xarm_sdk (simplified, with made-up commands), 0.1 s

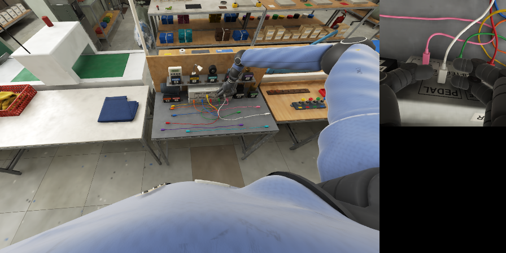R 885 -359 88, 12 2 -99, -11 99 0, 28, tips 0 -26 159, 15 24 160, -15 25 160. Base. Camera 127 -12 879, 52 -3 -86, -6 -100 0
arm.set_servo_cartesian([885.4, -358.5, 87.6, 179.7, 6.9, -173.7])
arm.set_gripper_position(156)
arm.move_thumb(0.0, -26.0, 158.9)
arm.move_index(15.2, 24.4, 160.4)
arm.move_middle(-15.2, 24.5, 160.4)
base.move(0.0, 0.0, 0.0)

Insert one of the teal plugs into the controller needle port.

arm.set_servo_cartesian([868.3, -364.3, 108.7, 179.7, 6.8, -176.6])
arm.set_gripper_position(182)
arm.move_thumb(0.0, -28.2, 158.9)
arm.move_index(15.2, 26.8, 160.4)
arm.move_middle(-15.2, 27.2, 160.4)
